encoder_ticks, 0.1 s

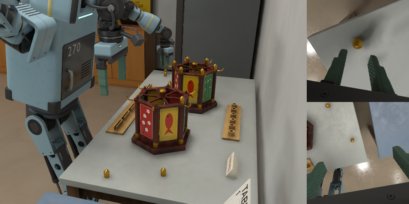R joints -17 128 27 105 121 -77 29, 412 -381 372, 0 0 -100, 0 -100 0, 110. L joints 70 88 -99 60 112 -56 23, 244 756 59, 0 0 -100, 84 -54 1, 36. Torso joints 509. Base. Camera 765 -1131 690, -27 87 -42, 95 30 0
1852,3505,2359,3241,3429,1169,2380,110,2845,3055,918,2732,3317,1406,2305,36,509,0,0,2048

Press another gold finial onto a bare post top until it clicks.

1852,3505,2359,3241,3429,1168,2380,110,2845,3053,918,2732,3317,1407,2307,36,509,0,0,2048
